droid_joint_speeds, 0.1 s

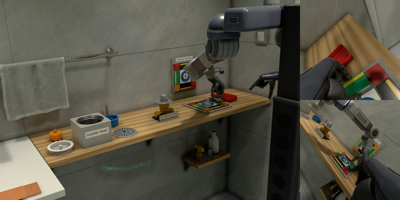R joints 8 -49 43 133 87 -73 -75, 243 -235 936, 32 19 -93, 80 46 38, 63, tips 15 -6 125, 15 100 125, 6 44 75, -10 41 66, -21 39 60. L joints -21 64 -58 34 67 -67 -45, 505 -173 858, 0 21 -98, 0 98 21, 21, tips 16 -22 124, 15 -72 125, 7 -45 63, -10 -43 56, -22 -42 51. Torso joints 619. Base. Camera -811 1107 1400, 81 -50 -29, -54 -84 -5

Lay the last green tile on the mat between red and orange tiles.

[0.00, 0.00, 0.00, 0.00, 0.00, 0.00, 0.00, 0.34, 0.000, 0.000, 0.000, 0.000, 0.000, 0.000, 0.000, 0.000, 0.000, 0.000, 0.000, 0.000, 0.000, 0.000, 0.000, -0.07, -0.02, 0.03, -0.16, 0.02, 0.08, -0.10, 0.93, 0.000, 0.000, 0.000, 0.000, 0.000, 0.000, 0.000, 0.000, 0.000, 0.000, 0.000, 0.000, 0.000, 0.000, 0.000, 0.000, 0.000, 0.000, 0.00]
